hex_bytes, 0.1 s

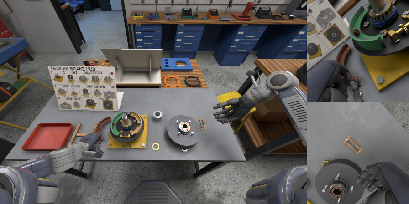R 299 452 321, -90 43 -5, 43 90 8, 64, tips 15 8 124, 21 86 126, 4 86 125, -12 86 122, -28 89 109. L -289 630 218, 0 100 0, 0 0 -100, 5, tips 18 -33 106, 18 -60 108, 6 -45 62, -10 -43 56, -22 -42 51. Base. Head 0 50. Camera 678, 0 77 64, 100 0 0

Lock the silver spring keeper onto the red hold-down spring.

80080080080080080055380080080080080080080080080080080080080080080081675B701800800800FFF800800800800800800800800800800800800800800800800800800800800
